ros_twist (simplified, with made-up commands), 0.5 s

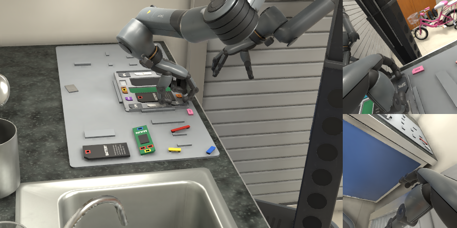R 231 -139 767, 0 0 -100, 98 17 0, 96, tips 17 -13 122, 29 106 123, 6 107 125, -18 107 121. L 299 255 831, -12 5 -99, 76 65 -6, 16, tips 17 -23 108, 26 -67 109, 6 -45 63, -14 -43 56. Camera -101 1579 1546, 26 -84 -48, -94 -32 5

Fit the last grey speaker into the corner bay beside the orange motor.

right_twist: {linear: {x: 0.000, y: 0.000, z: 0.000}, angular: {x: 0.00, y: 0.00, z: 0.00}}
right_gripper: {position: 0.096}
right_thumb: {thumb_x: 0.000, thumb_y: 0.000, thumb_z: 0.000}
right_index: {index_x: 0.000, index_y: 0.000, index_z: 0.000}
right_middle: {middle_x: 0.000, middle_y: 0.000, middle_z: 0.000}
right_ring: {ring_x: 0.000, ring_y: 0.000, ring_z: 0.000}
left_twist: {linear: {x: 0.003, y: -0.002, z: -0.001}, angular: {x: -0.12, y: -0.07, z: 0.00}}
left_gripper: {position: 0.001}
left_thumb: {thumb_x: 0.000, thumb_y: 0.000, thumb_z: 0.000}
left_index: {index_x: 0.000, index_y: 0.000, index_z: 0.000}
left_middle: {middle_x: 0.000, middle_y: 0.000, middle_z: 0.000}
left_ring: {ring_x: 0.000, ring_y: 0.000, ring_z: 0.000}
